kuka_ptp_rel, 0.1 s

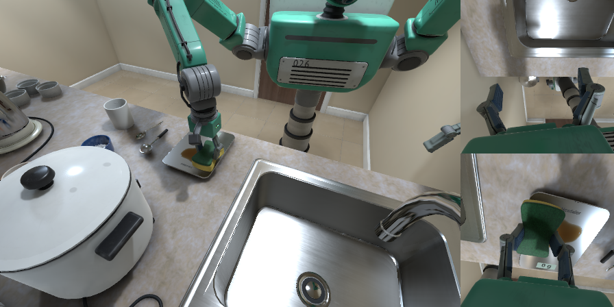R joints 140 34 27 107 -54 -57 51, 490 -324 962, 0 0 -100, -21 -98 0, 41. L joints 153 -3 6 89 0 -64 6, 530 229 1104, 0 0 -100, 0 -100 0, 116. Torso joints 283. Base. Camera 913 -165 1394, -70 -15 -70, -21 98 -1

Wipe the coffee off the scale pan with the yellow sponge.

R: PTP_REL {A1 -1.03, A2 -0.40, A3 -0.32, A4 0.13, A5 -0.55, A6 1.30, A7 -0.03}
R: GRIP(39.2)
